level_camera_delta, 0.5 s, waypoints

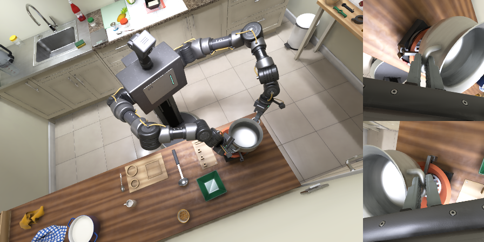R 97 1035 288, 50 86 -5, -64 33 -70, 11. L 255 1035 459, -24 89 -39, -58 -45 -68, 10. Base. Camera 1348, -16 89 42, 98 18 0

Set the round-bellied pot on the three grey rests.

R458494525500524500490 L491495486500525500490 B500500500
